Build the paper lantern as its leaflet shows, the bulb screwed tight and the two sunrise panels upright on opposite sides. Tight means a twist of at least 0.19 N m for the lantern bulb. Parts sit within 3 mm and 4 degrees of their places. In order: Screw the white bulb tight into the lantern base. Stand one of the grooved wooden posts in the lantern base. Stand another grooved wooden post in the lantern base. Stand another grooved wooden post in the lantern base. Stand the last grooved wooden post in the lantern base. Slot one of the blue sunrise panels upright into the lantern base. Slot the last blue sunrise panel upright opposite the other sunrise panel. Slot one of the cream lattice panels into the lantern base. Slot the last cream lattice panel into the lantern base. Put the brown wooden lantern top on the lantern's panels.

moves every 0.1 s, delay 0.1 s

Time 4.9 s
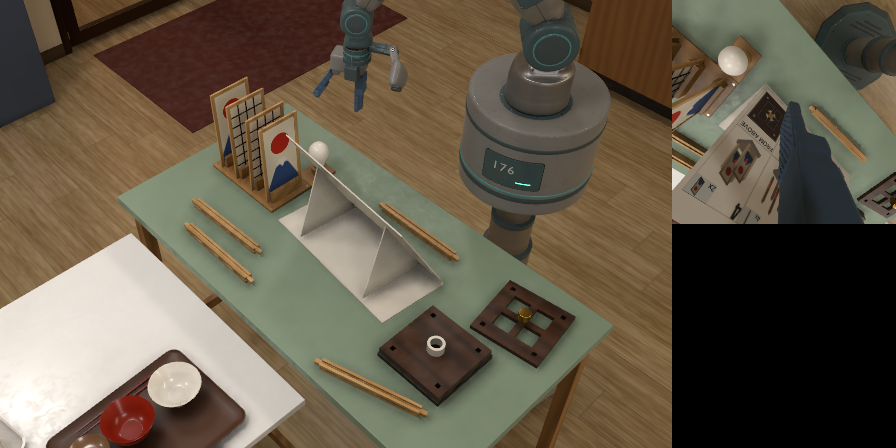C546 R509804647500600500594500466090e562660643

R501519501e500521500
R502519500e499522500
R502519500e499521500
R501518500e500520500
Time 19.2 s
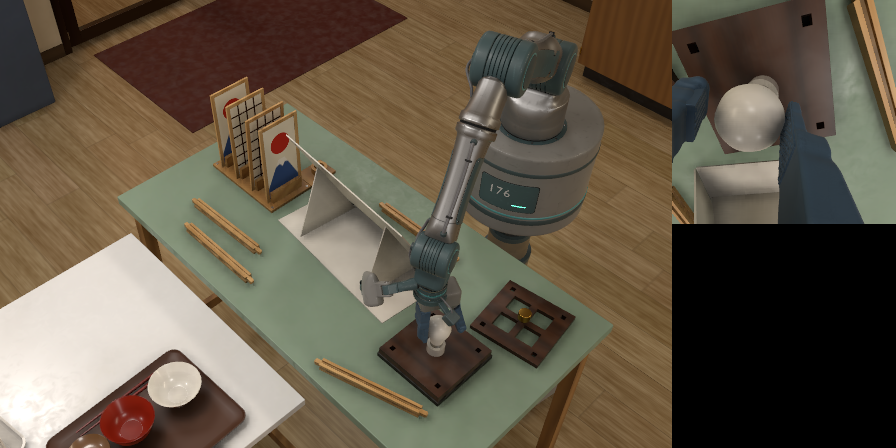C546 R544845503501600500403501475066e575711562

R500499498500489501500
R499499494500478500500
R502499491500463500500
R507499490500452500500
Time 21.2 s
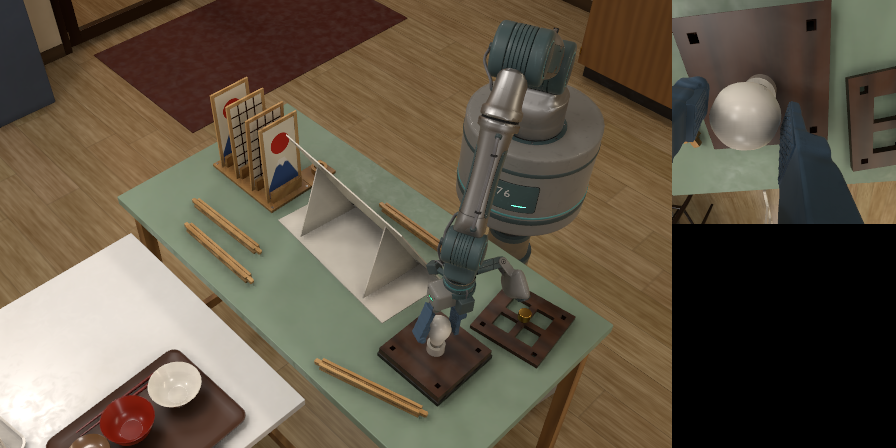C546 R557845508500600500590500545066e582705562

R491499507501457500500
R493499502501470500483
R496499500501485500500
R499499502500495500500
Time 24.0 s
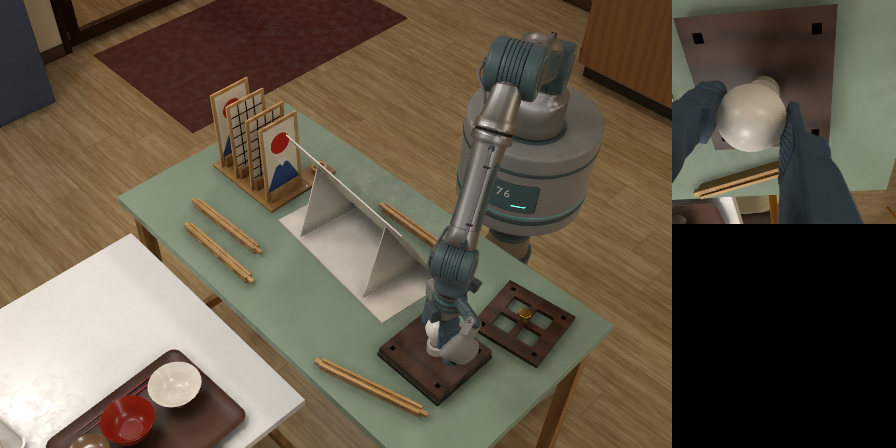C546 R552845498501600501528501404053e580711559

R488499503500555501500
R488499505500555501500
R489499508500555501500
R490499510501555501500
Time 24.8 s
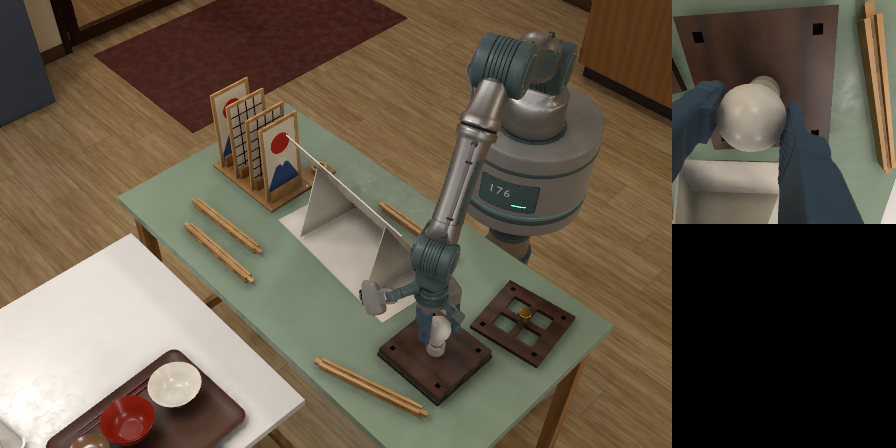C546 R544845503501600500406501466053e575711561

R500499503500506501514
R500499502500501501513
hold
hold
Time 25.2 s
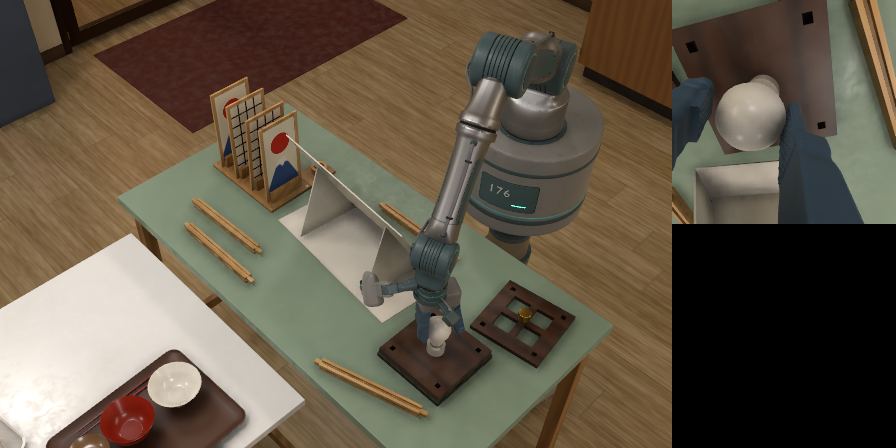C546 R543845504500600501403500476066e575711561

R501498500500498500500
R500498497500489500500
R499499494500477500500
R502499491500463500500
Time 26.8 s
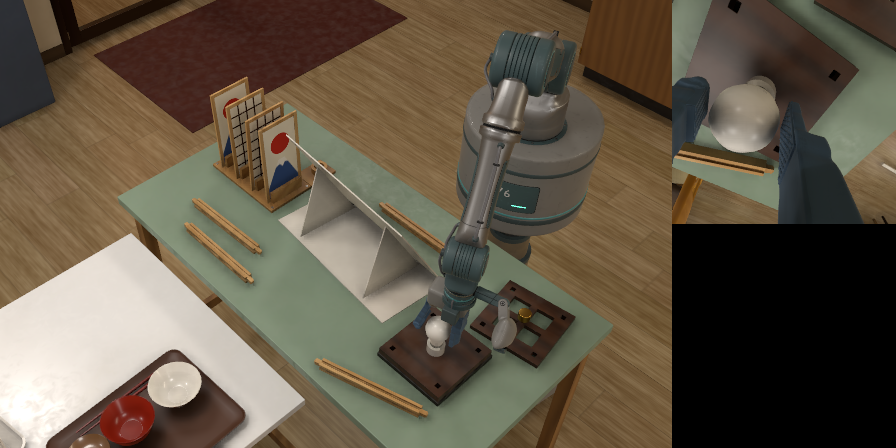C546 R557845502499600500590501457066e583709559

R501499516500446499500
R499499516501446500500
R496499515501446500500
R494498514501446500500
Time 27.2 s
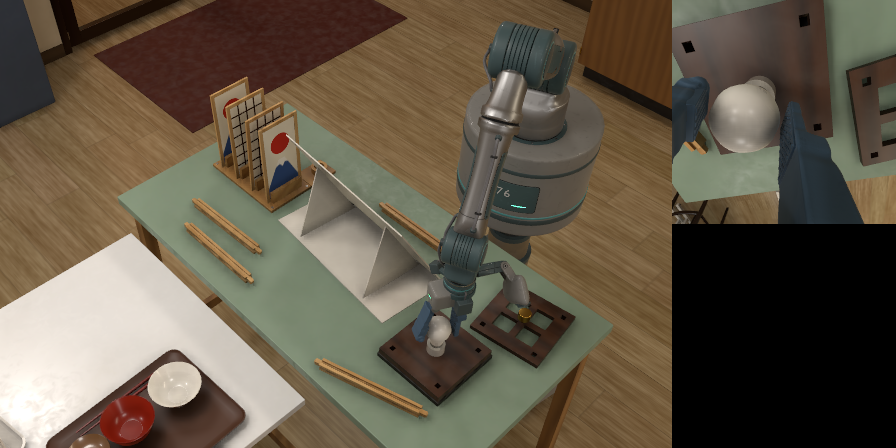C546 R558845508500600500593500535066e582706562

R491499512501448500494
R491499507500458500500
R492499503500470500483
R496499500501484500500
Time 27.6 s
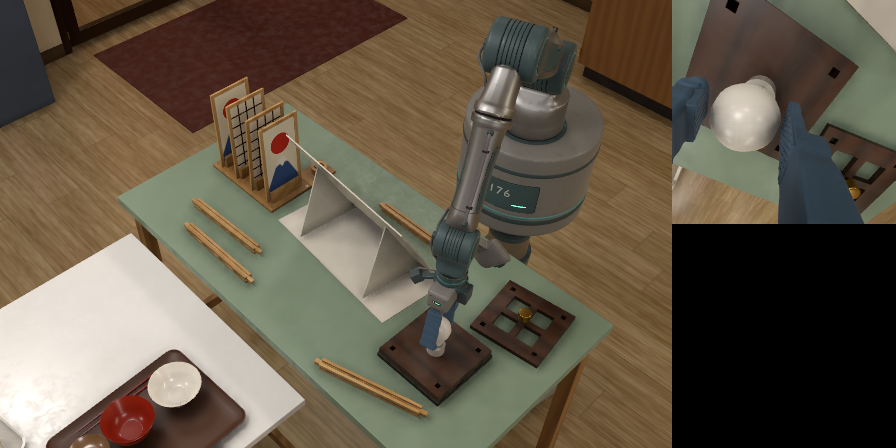C546 R554845512500600500550500587066e580704564

hold
hold
R500498501
hold
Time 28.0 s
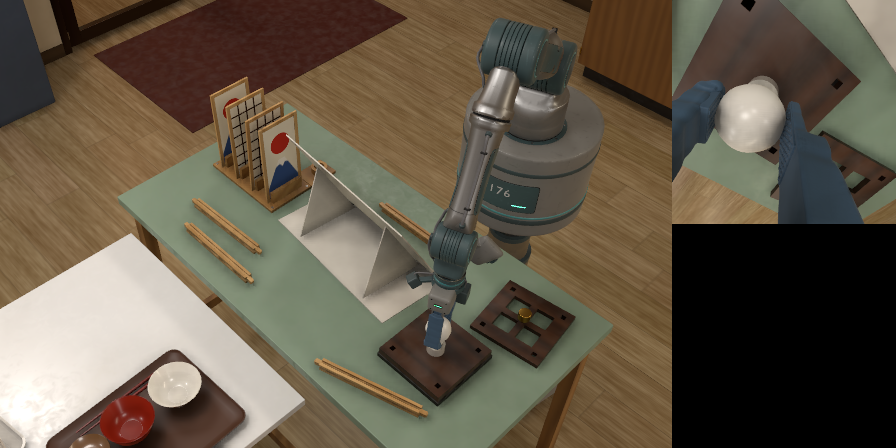C546 R553845511500600501542499591054e579705563

hold
R501498502499500500495
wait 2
R503498501500511500500
R505498499500523500500
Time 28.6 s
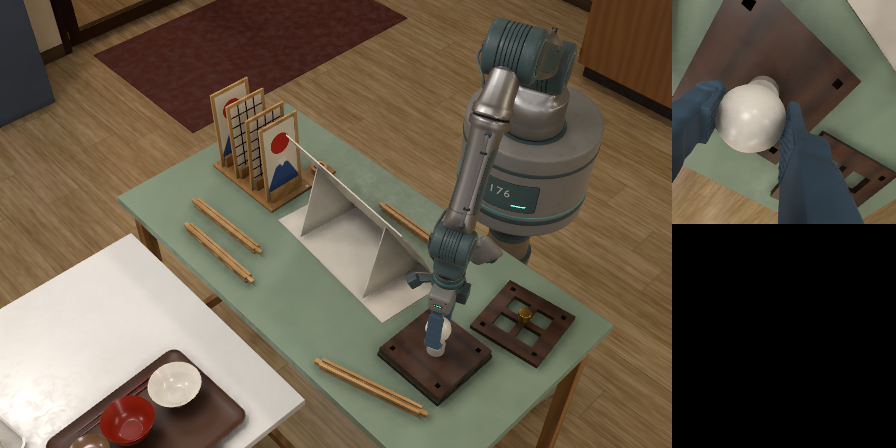C546 R553845511500600501542499591054e579705563

R507498497500537500500
R508498494499549500500
R508498491499554500500
R506498490499555500500
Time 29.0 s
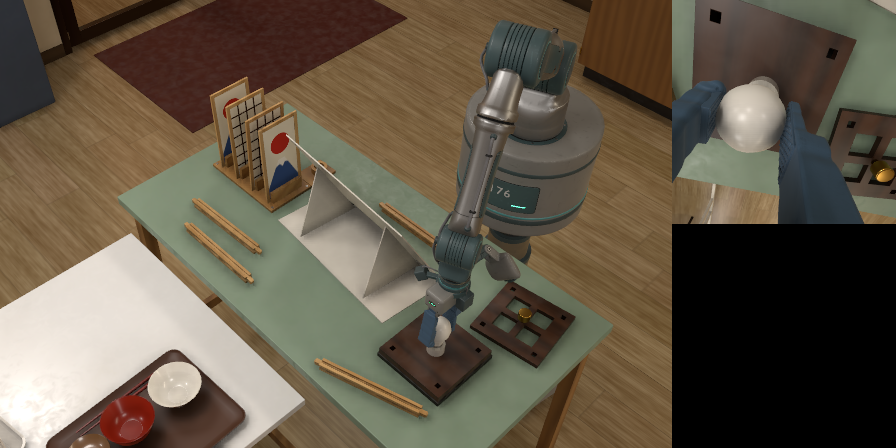C546 R556845508500600502586499551054e581706562

R503498489499555500500
R500499489499555501500
R498498489498556501500
R495498490499556501500
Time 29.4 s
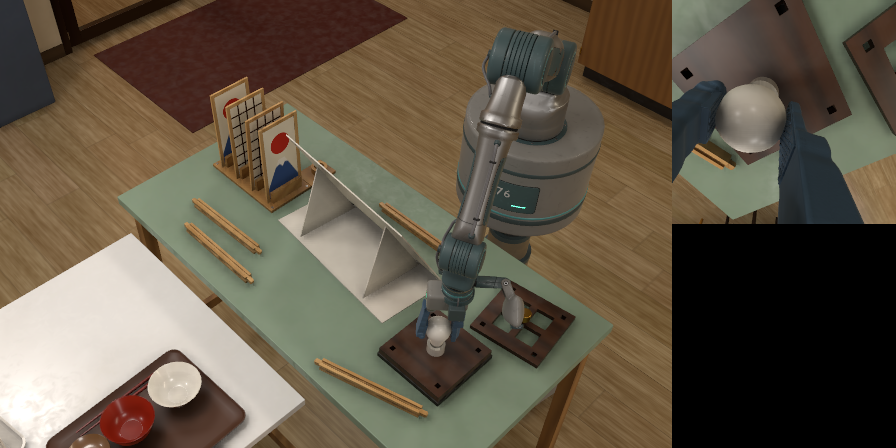C546 R557846504501600502599499483053e582708560

R493498492499555501500
R491498493499555502500
R489498495500555502500
R488498498500556501500
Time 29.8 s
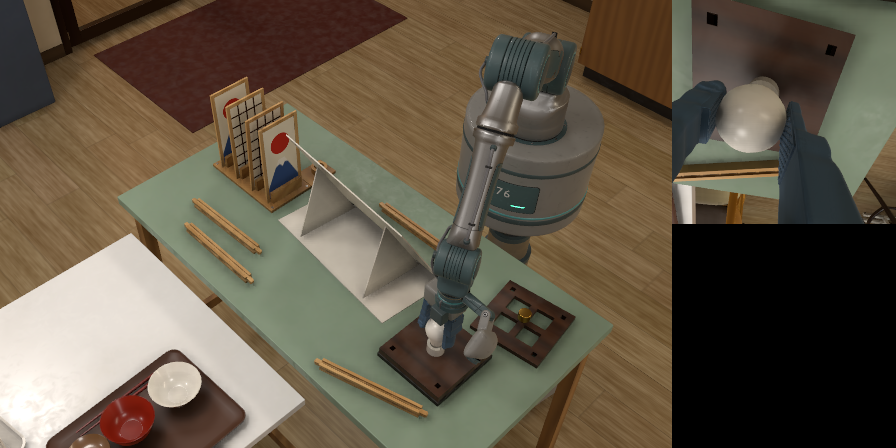C546 R554846499501600500555500417053e580711559

R487498501500556501500
R487498503501555501500
R488498506501555501500
R489498508501555501500
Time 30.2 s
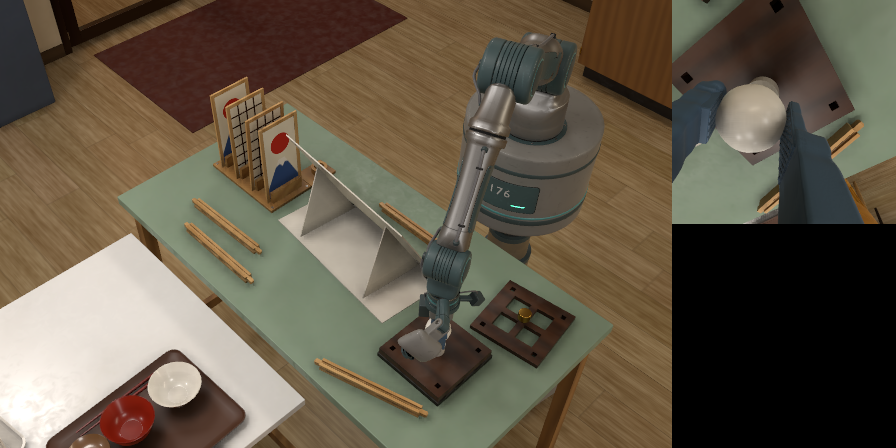C546 R548846499501600500468500405053e577712559

R490498510501555501500
R492498512501553501500
R495498511501543500500
R498498509501530500500
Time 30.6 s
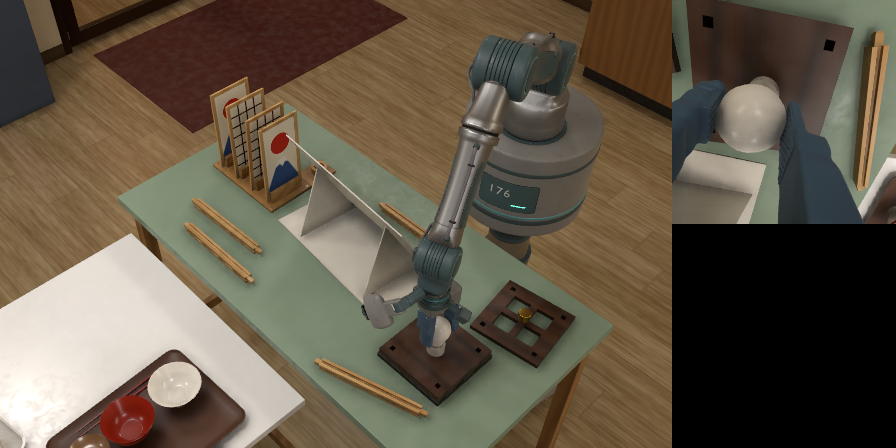C546 R544846502500600500410500456053e575711561

R499498506501516500500
R500498503501505500515
R500498502501500500513
hold
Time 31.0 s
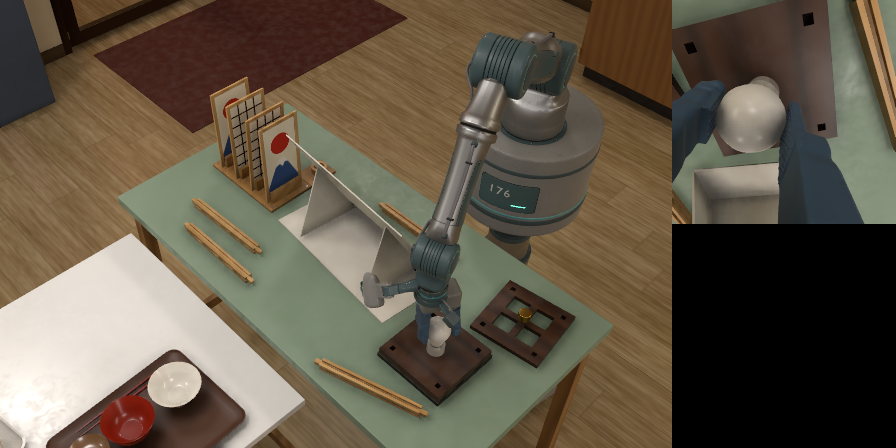C546 R544846503500600500403500475053e575711561

R500498502500500500500
hold
hold
R501498500500498500500
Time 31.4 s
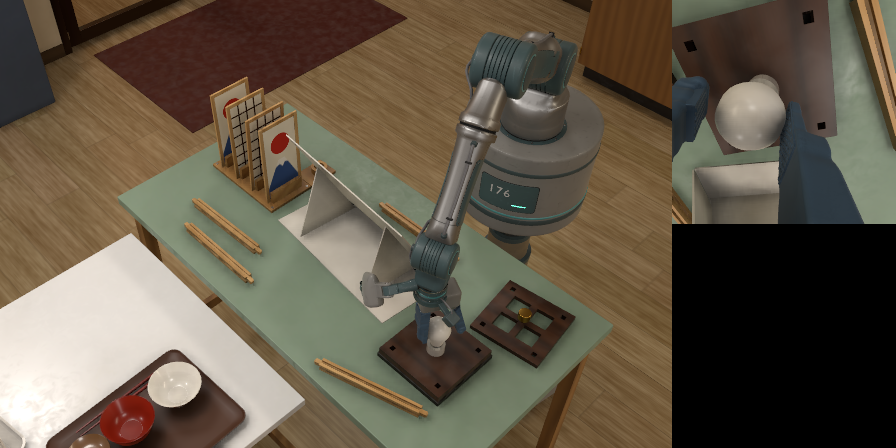C546 R543846504500600501403500475067e575711561

R500498498500489500500
R500499494500478500500
R503499491500463500500
R507499489500452500500
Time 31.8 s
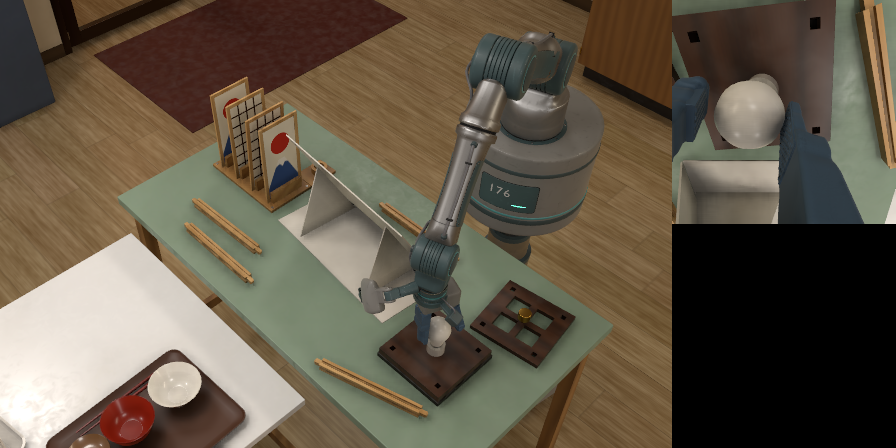C546 R543846502500600501408500460067e575712561

R511499491500447500500
R513499493500446500500
R514498496499445500500
R515498498499445499500
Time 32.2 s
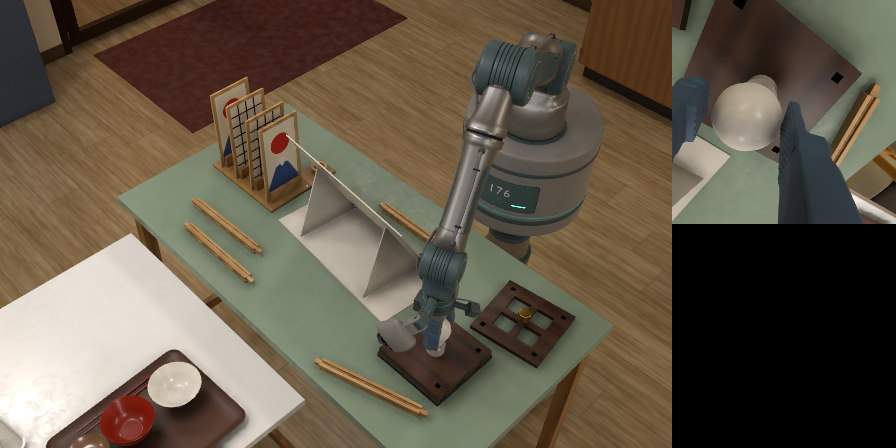C546 R548846498500600501471501404067e578713558

R516498501500446499500
R515499504500446500500
R513499508500446500500
R512498510500446499500
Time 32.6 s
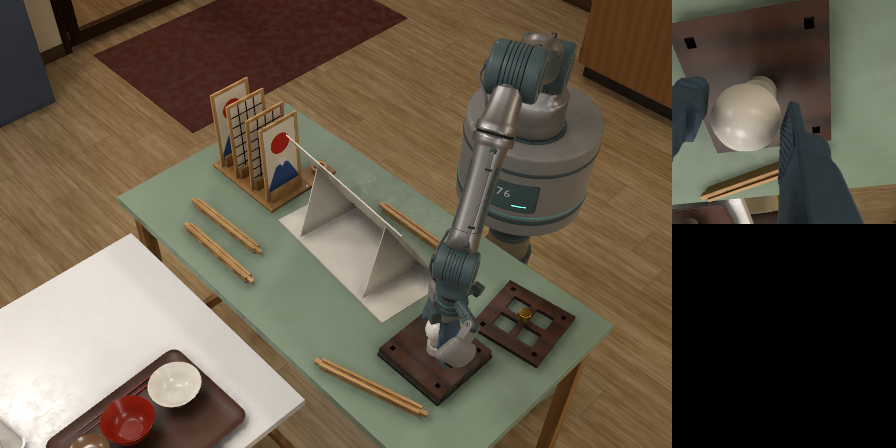C546 R553846498500600501540501408067e581712558

R510499512500446499500
R508499514500446499500
R505499515500446500500
R501498515500446500500
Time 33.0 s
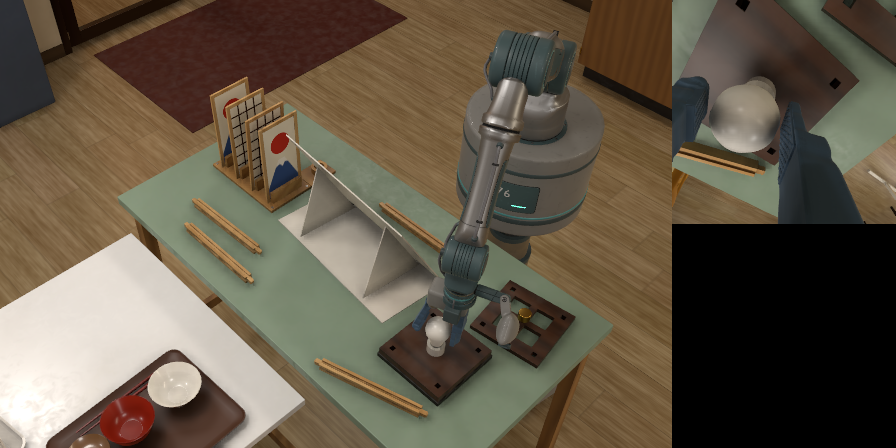C546 R558846503500600500594500466067e582708560

R499499516501446500500
R496499515501446500500
R493499514501446500500
R491499512501448500494
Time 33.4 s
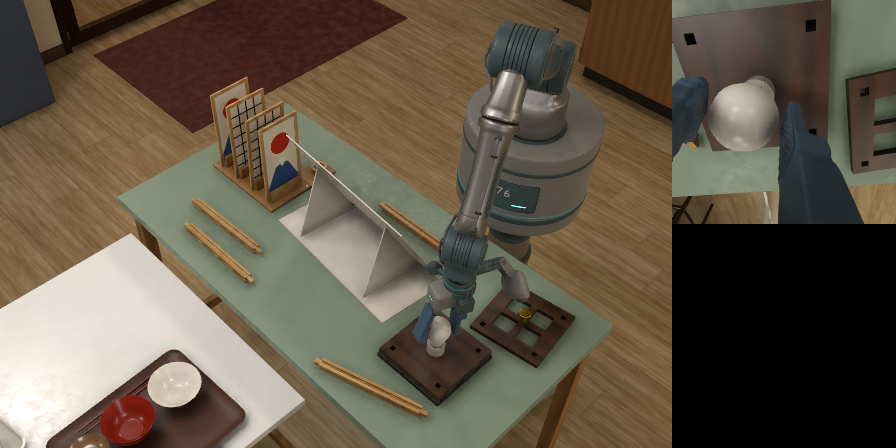C546 R557846509500600500590500545067e582705562

R491499507501457500500
R492499502501470500483
R495499500500484500500
hold
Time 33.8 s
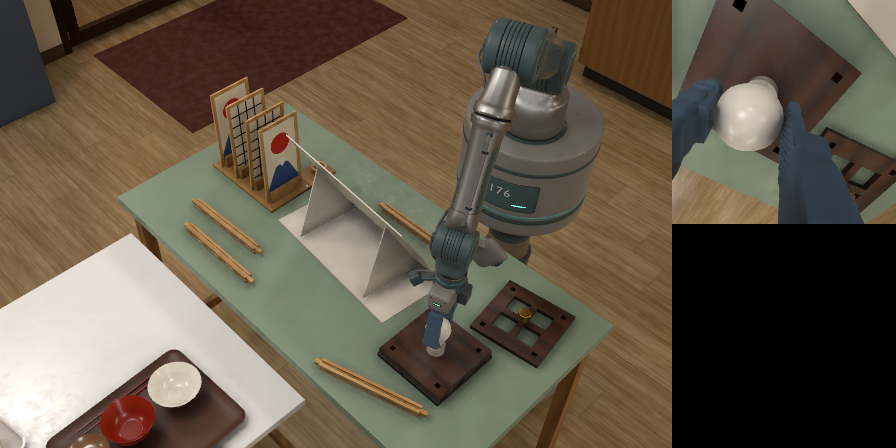C546 R553846511500600500546500589054e579705563

hold
R501499502501501500495
hold
hold
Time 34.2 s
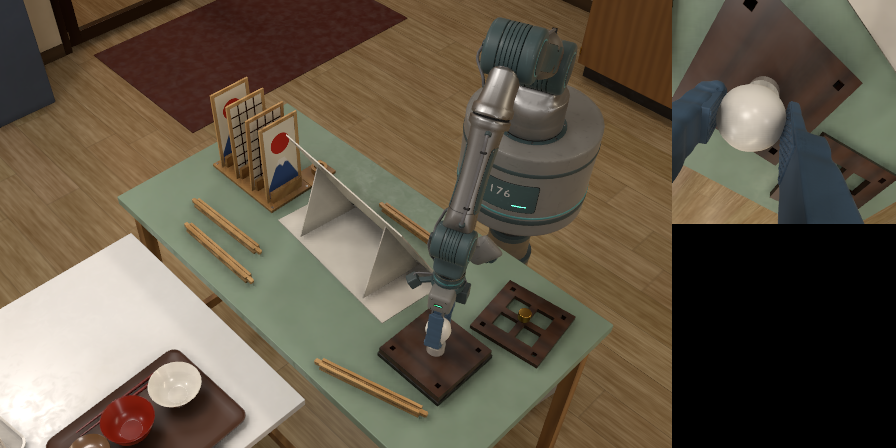C546 R553846511500600500541500591053e579705564

R503499501501511500500
R506499499501524500500
R508500497500538500500
R509499494500549499500
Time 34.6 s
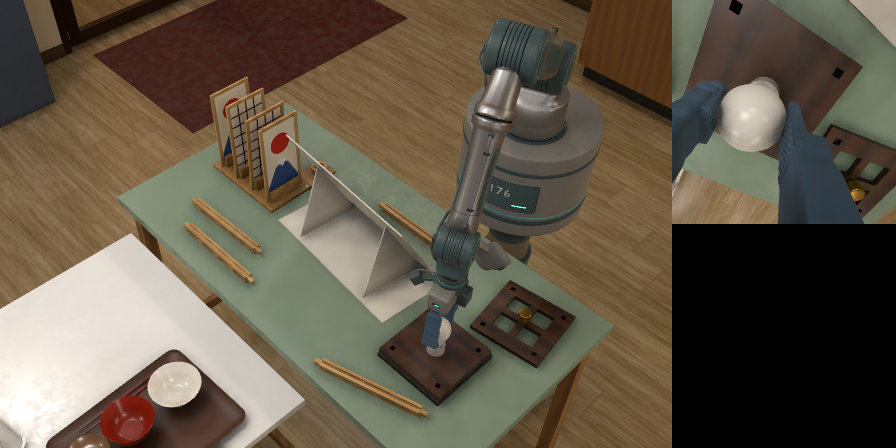C546 R554846510499600500561500579053e580705563

R508499491500554499500
R506499490499555499500
R503499489499555499500
R501500489499555500500
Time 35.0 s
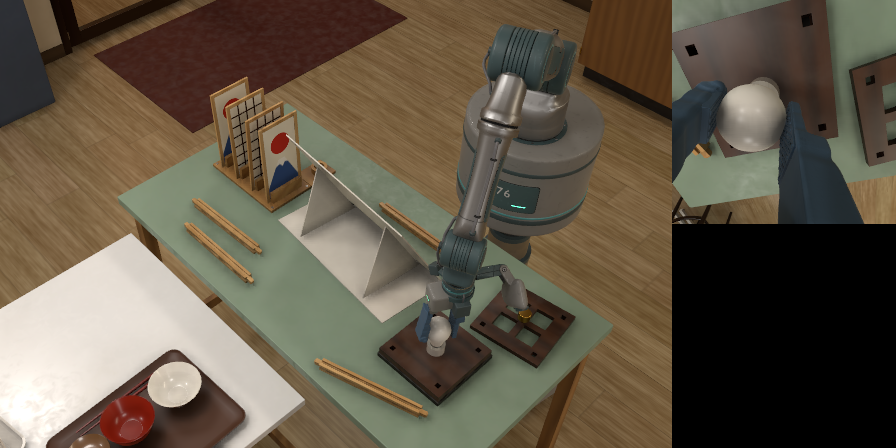C546 R557846506500600501599500513053e582707561

R498499489499555500500
R496499490498554500500
R493499491498554501500
R491499493499555501500
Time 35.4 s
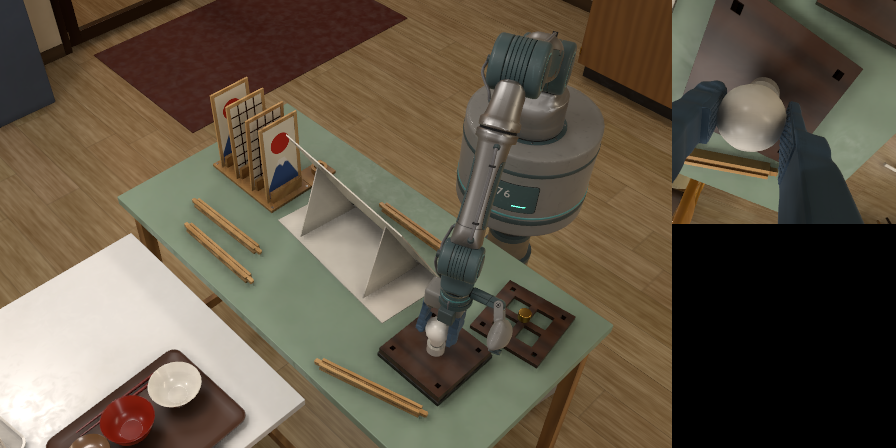C546 R555846501500600501579501438053e581710559

R490499495499555501500
R488499497499555501500
R488499500499555501500
R487499502500555501500
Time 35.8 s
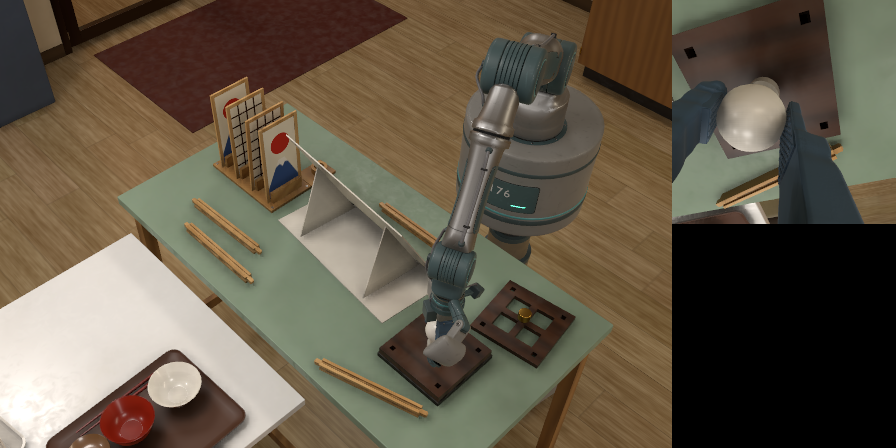C546 R551846498501600501510501400053e579712558

R488499505500555501500
R489499507500553502500
R491499508500544502500
R494499507500534501500
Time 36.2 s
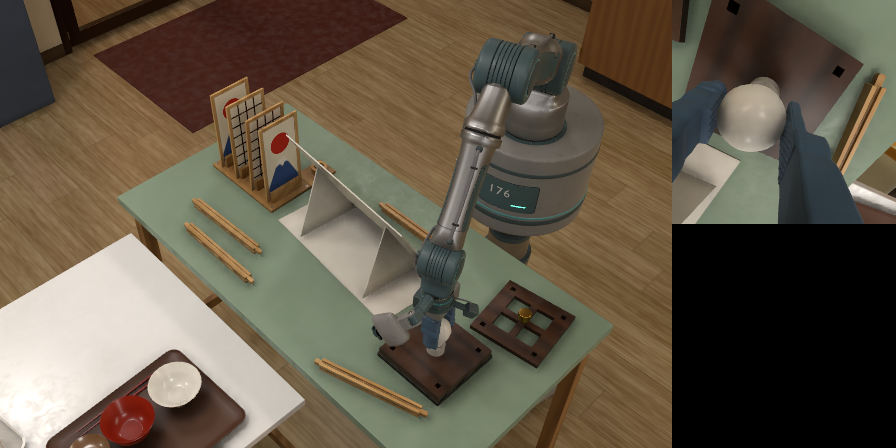C546 R546846500501600500436501423053e576713559

R496499506500525501500
R497499506500519501500
R498499505500513501500
R499499504500509501500
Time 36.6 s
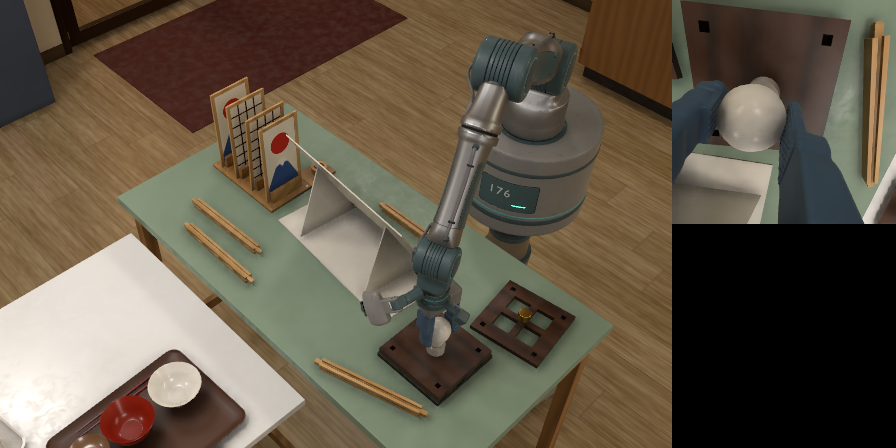C546 R545846502501600500414501449053e575712560

hold
R500499502500502501500
R500499502
hold
hold
R500499501500500500500
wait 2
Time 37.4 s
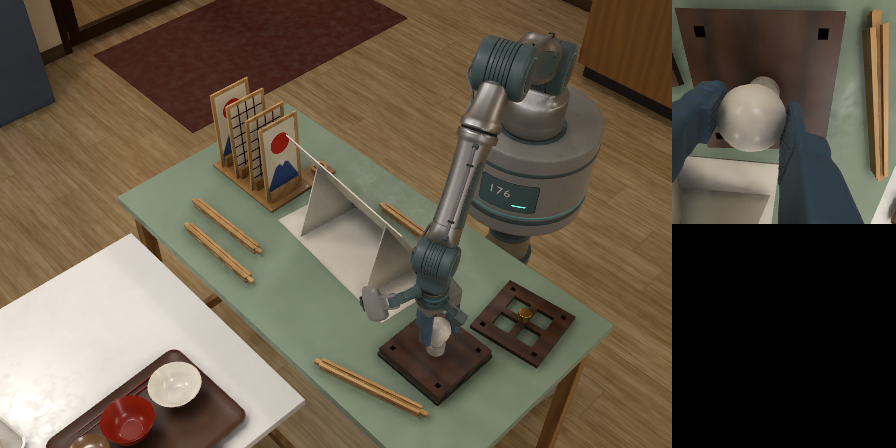C546 R544846502501600501411501454053e575712560

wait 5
R500499501500500500518
hold
hold
hold
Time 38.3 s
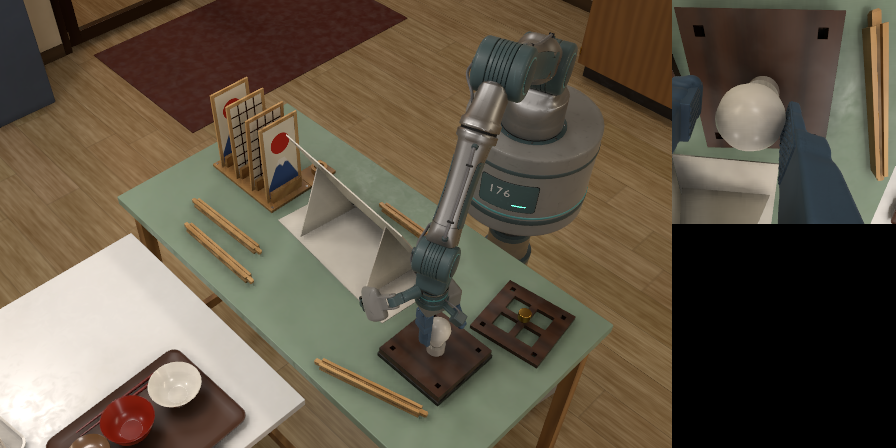C546 R544846502501600501411501454071e575712560

hold
R499498501
R498498501
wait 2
R501498500500500501500
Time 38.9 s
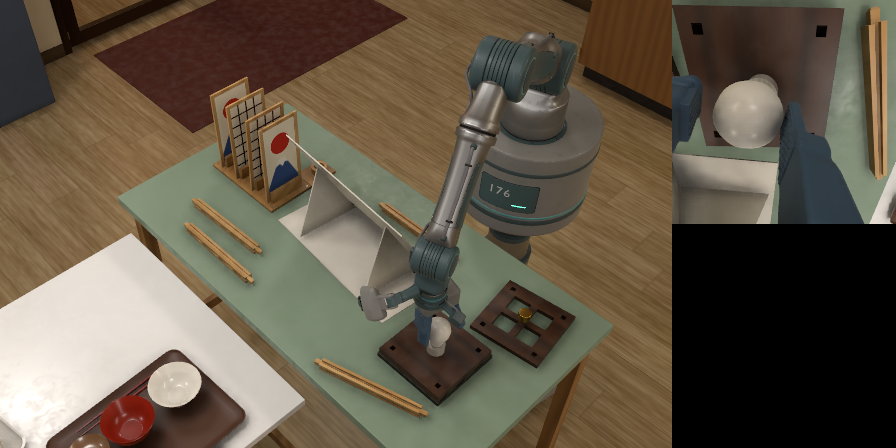C546 R543846502501600501411501454071e575712560

R500493500
R499485500
R498474500
R497466501
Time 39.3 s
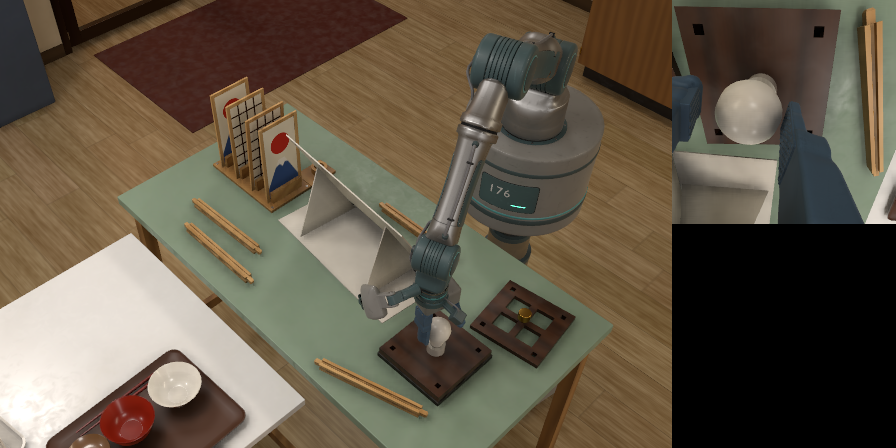C546 R543842502500600501411500454071e576709562

R489462507502499502500
R478465515504498504500
R463481524507496507500
R452499530510494509494
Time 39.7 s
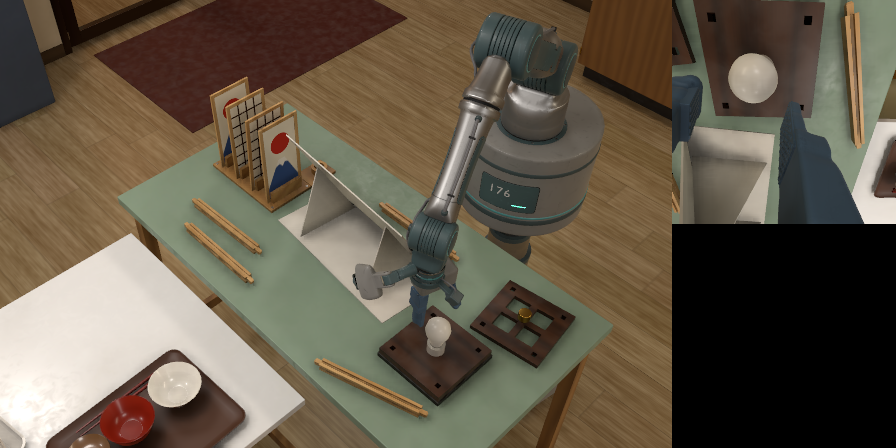C546 R538829504497600503412499453071e576703567

R446509532511494509500
R445510531510495509487
R446510533510495509500
R447509533509495508495
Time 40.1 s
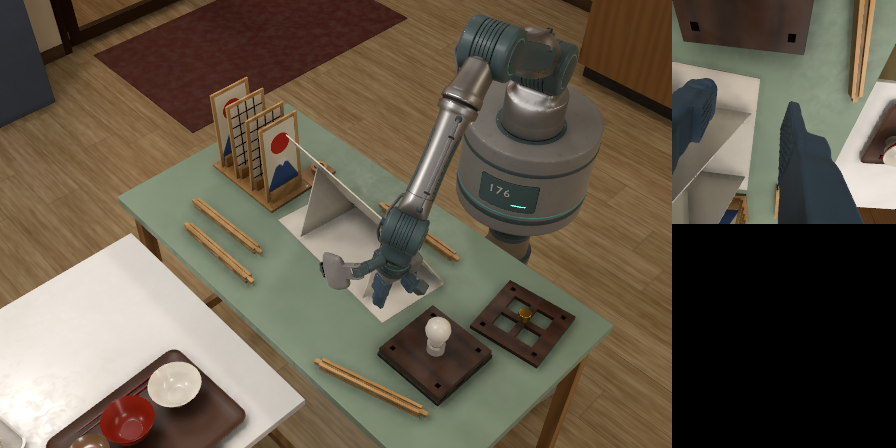C546 R516831517485597516416496445058e568707568

R449510535508495507500
R451511537508495507495
R453511539507495506500
R455512541506495505494
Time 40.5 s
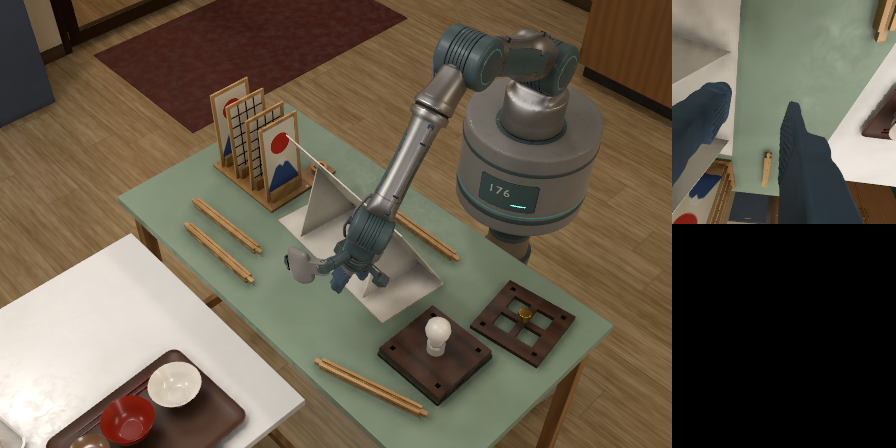C546 R494835532474593526421495439048e559713571

R456513542505496504500
R457514542505496504495
R457514542504497503500
R458514542504497502500
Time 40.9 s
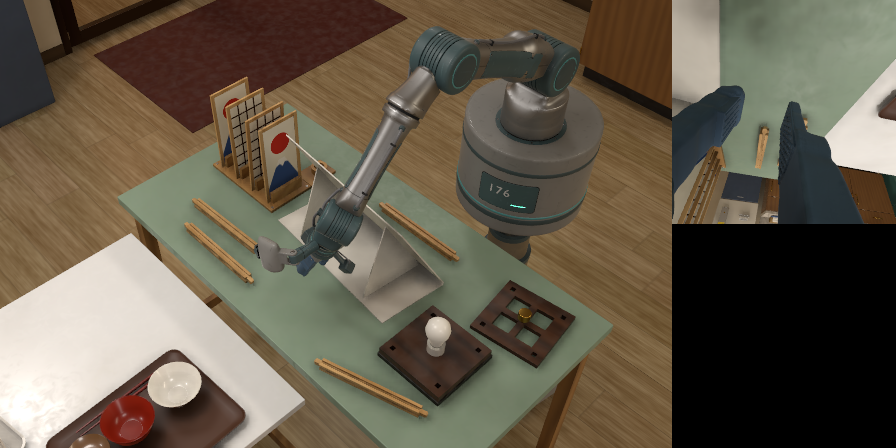C546 R475841549468589532425497433037e549719577

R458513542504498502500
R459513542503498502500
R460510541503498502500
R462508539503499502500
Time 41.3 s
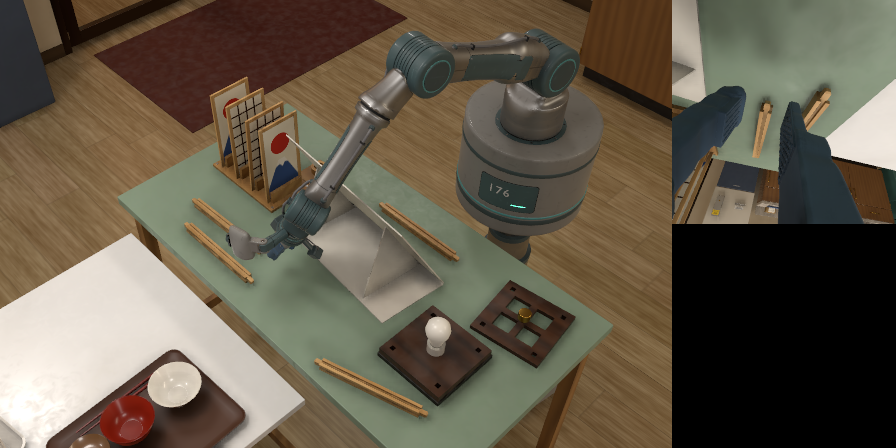C546 R457847567465587535428499431037e538727585

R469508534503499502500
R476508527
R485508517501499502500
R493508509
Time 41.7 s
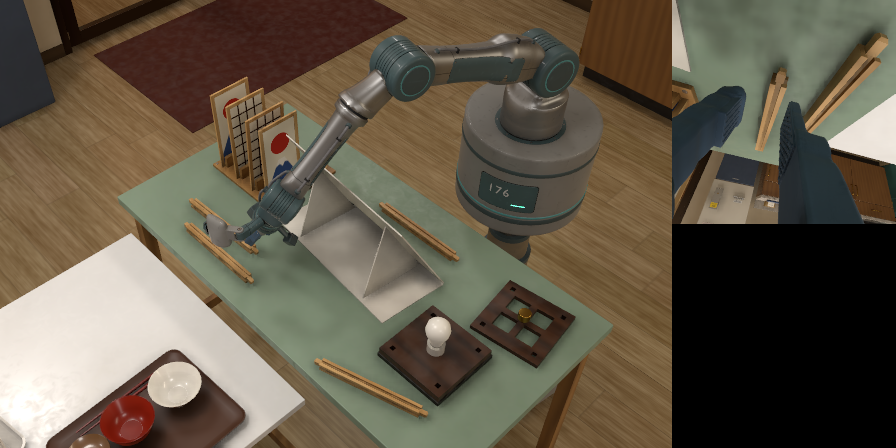C546 R442852583463585538429500430037e530735593

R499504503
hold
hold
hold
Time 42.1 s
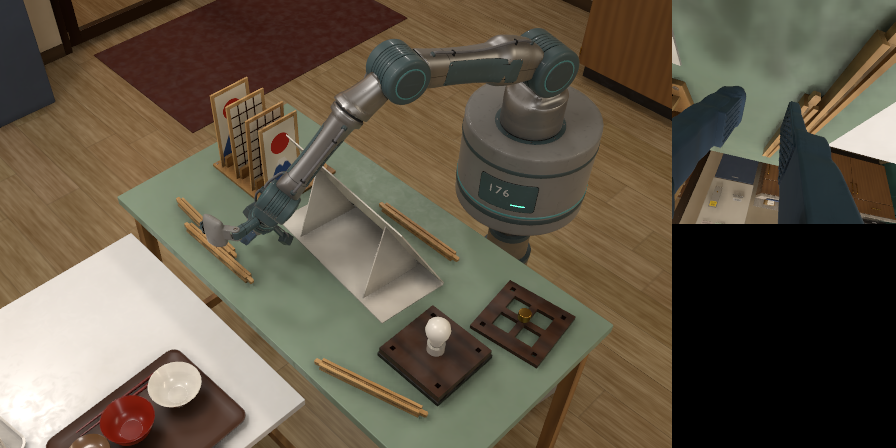C546 R441854584462584538429500430037e530736593

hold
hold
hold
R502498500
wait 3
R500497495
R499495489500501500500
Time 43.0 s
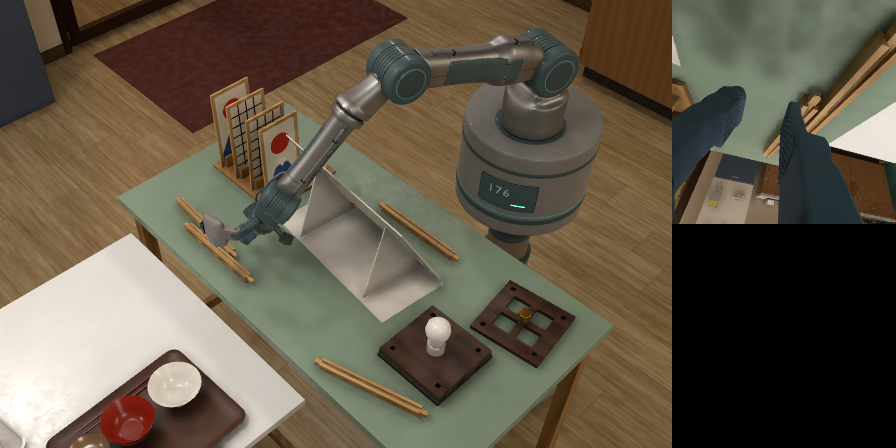C546 R441854584462584538429500430037e530737593

R498493481
R497492475501501500500
R496492468501501500500
R496495464500501500500
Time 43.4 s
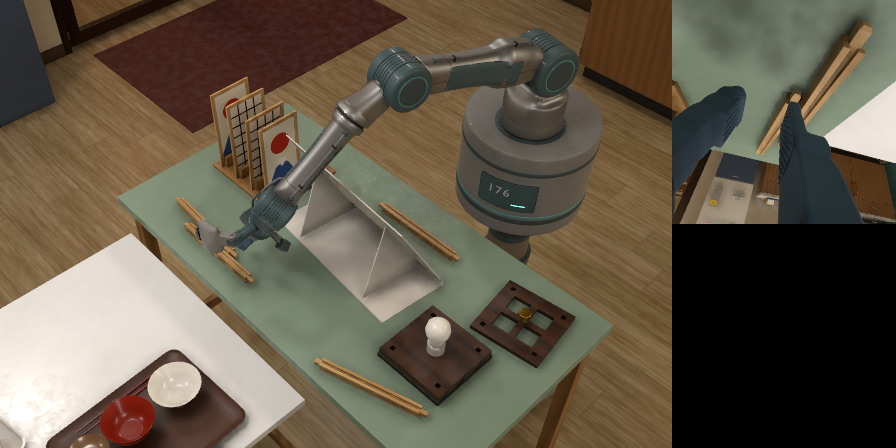C546 R439852576463584539428501430037e531740589

R497499466500501501500
R499504473
R501507483
R501507493
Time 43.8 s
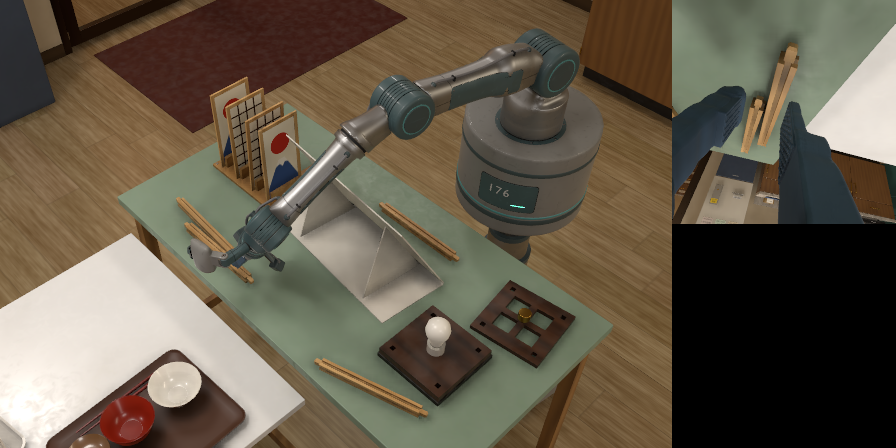C546 R437852562464584540427501432037e532753583

R502503499
hold
R502498500
hold
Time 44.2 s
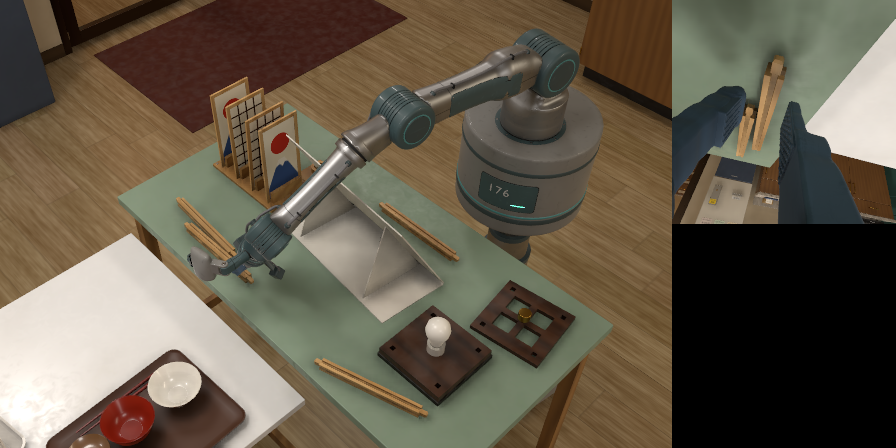C546 R437854560463584540427501432037e532757582

hold
hold
hold
R502497502
hold
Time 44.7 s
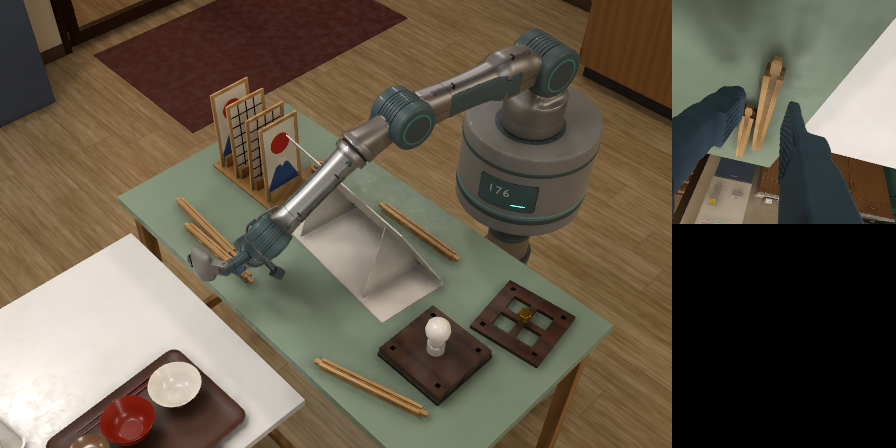C546 R437855560463584540427501431037e532757582

hold
hold
R498502505
R495507509500500500503
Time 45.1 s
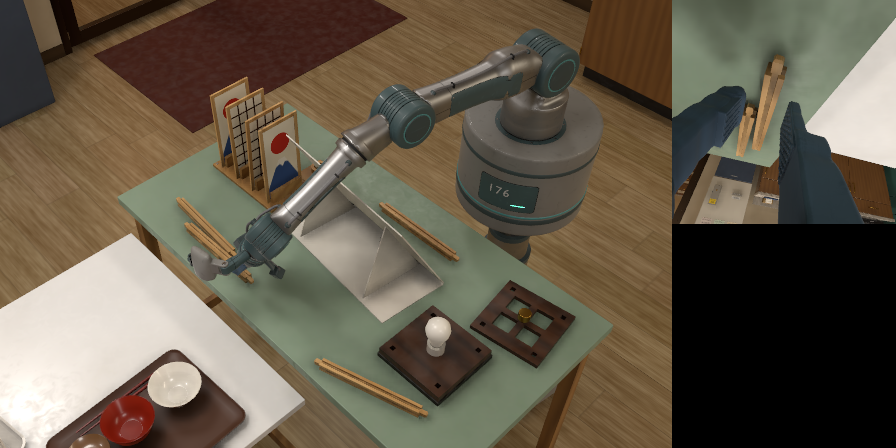C546 R437854560463584540427501431037e532757582

R496514509500500500503
R499518507500499500491
R503515506
R505509505499500501500
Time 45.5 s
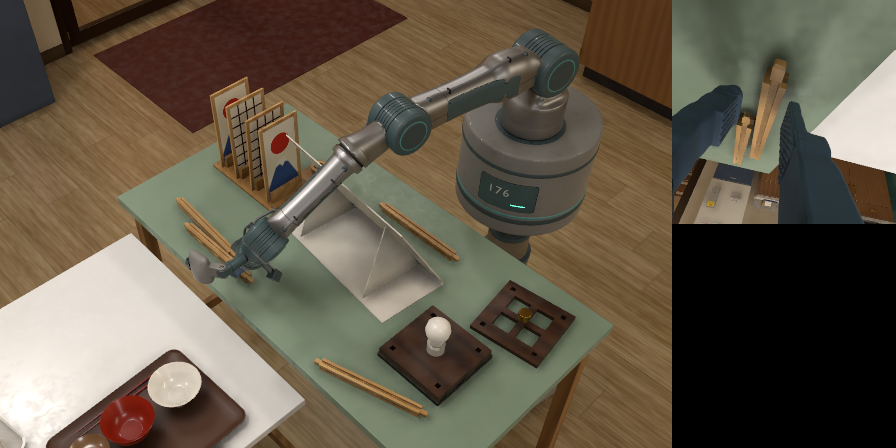C546 R436862564463584540428501431028e531763584

R505503503
hold
hold
R501498501500500500481
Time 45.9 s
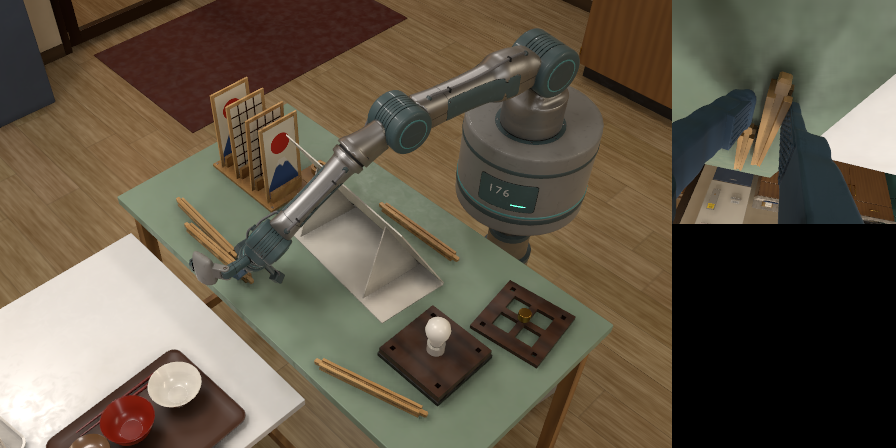C546 R436863564463584539427500431028e531762584

hold
hold
hold
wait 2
R502492501
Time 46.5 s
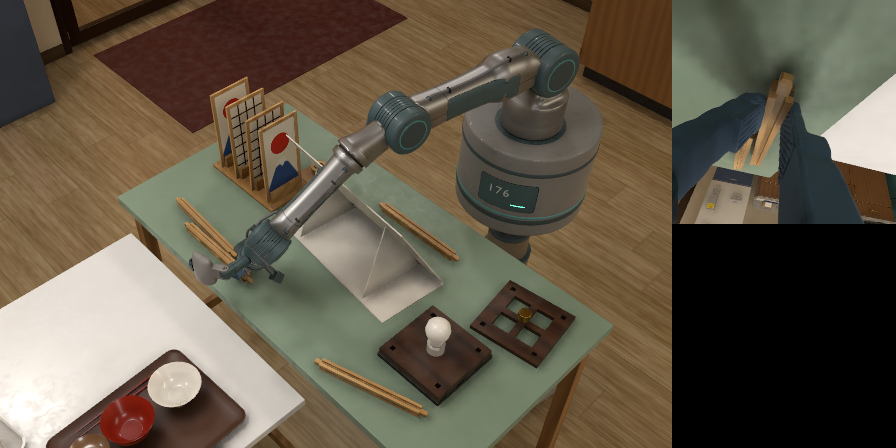C546 R436863564463584539427500431019e531762584

R502484501
R503473500501498500500
R505467498502496498500
R512468491505489495500
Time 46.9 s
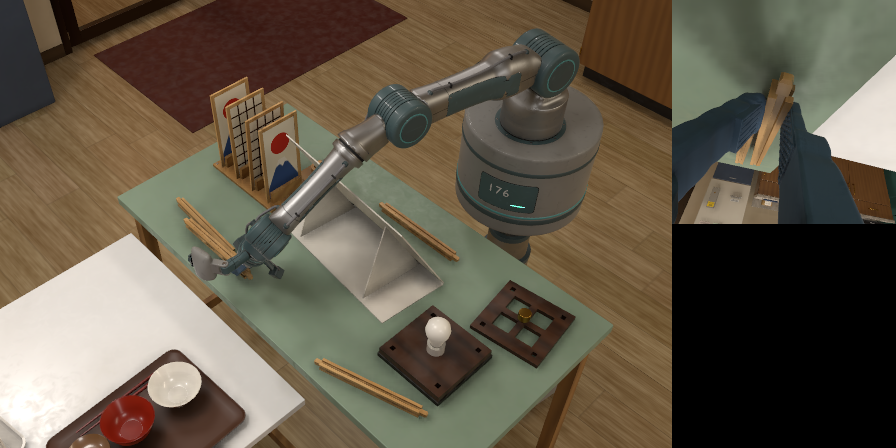C546 R437856564462584539429501430019e532753584

R518474485508481492500
R522479481510476491500
R524482481510475490500
R525483481510475490500
